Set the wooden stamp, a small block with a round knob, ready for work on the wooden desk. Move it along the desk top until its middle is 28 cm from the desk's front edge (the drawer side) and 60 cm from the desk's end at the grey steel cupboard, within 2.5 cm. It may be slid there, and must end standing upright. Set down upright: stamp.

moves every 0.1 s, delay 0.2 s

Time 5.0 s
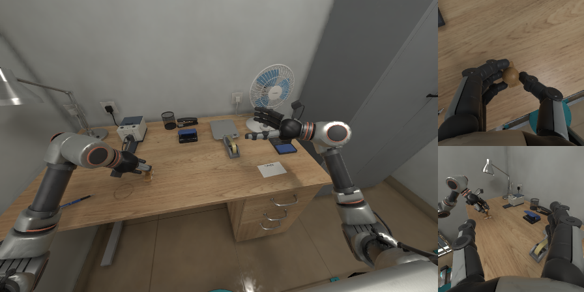C541 R530572361407507536536498593126t500425645i523574647m500574647r477574647e610626286 L421617350514585550596501473026t500522644i523488644m500478647r477488644e376617265

L506500504500501500500
L515500513500503500500e503493513
L526500522500505500500e506489522
L534500529500507500500e517492530
L539500533500508499500e527495533
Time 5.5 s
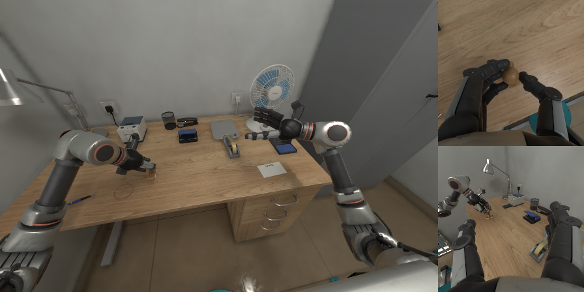C541 R531572361407507536536498593126t500425645i523574647m500574647r477574647e610626286 L426617354515585550595501470026t500522644i523489644m500478647r477489644e377616268

L541499534500508499500e531494533
L541499534501508500500e532493532
L542499535501509500500t500491497i500501500m500515495r500501500e533491530
L541500535501508500500e533489529
L541500534501508500500e533487526
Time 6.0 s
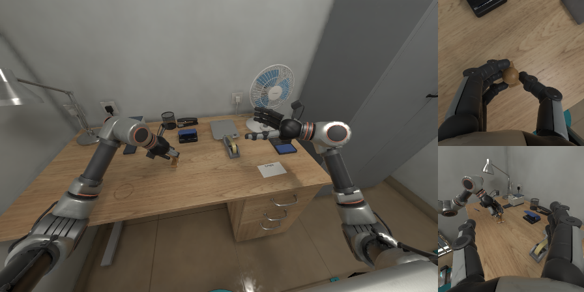C541 R530572361407507536536498593126t500425645i523574647m500574647r477574647e610626286 L448617372523586546590500456026t500522644i523489644m500478647r477489644e391611286

L538501531501508499500e532487523
L534503529501507499500e530488519
L529509524501505500500e527491515
L523514519501503500500e522495509
L516516514501502500500e515500504
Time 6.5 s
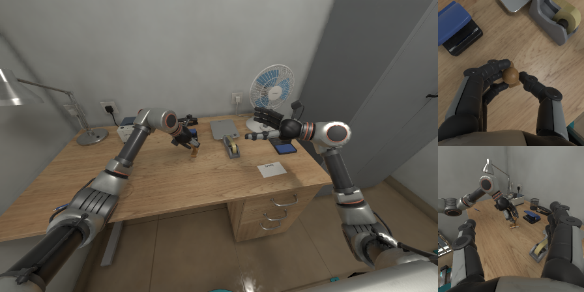C541 R530572361407507536536498593126t500425645i523574647m500574647r477574647e610626286 L469618390530586542582499443026t500522644i523490644m500478647r477490644e409604300

L509518507e509505499
L503517503
L500513501
L500508500
hold
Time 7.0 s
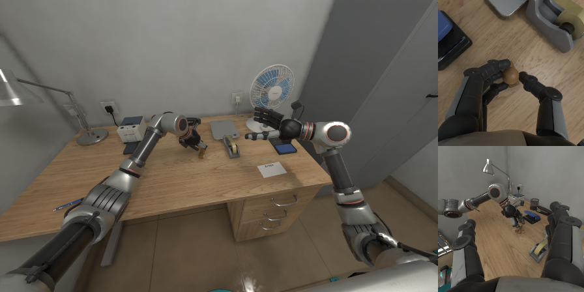C541 R531572361407507536536498593126t500425645i523574647m500574647r477574647e610626286 L475627395531586542581500441026t500522644i523490644m500478647r477490644e417604302

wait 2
Lt500495499m500508498
Lt500499500m500501500
Lt500501500i500499500m500499500r500499500
Lt500502500i500498500m500499500r500498500
Lt500502500i500497500m500498500r500497500
Lt500503500i500496500m500497500r500496500
Lt500509500i500485501m500493499r500485501
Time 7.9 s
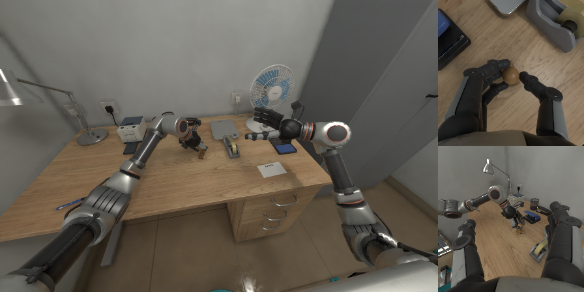C541 R530572361407507536536498593126t500425645i523574647m500574647r477574647e610626286 L475629395531585542581500441029t500524645i523489644m500476648r477489644e417605302

Lt500510500i500483502m500493499r500483502
Li500486502
Lt500503500i500492501m500498500r500492501
hold
Lt500499500
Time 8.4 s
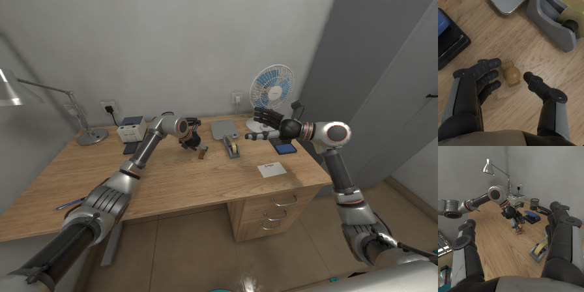C541 R531572361407507536536498593126t500425645i523574647m500574647r477574647e610626286 L475629395531585542581500441046t500533645i523473646m500469647r477473646e417605301

L498496498t500505500i500493500m500495500r500493500
L496488494t500510500i500488500m500489500r500488500
L492479489t500516500i500484500m500484500r500484500
L490471486t500514500i500487500m500487500r500487500
L488465483t500509500e486494500
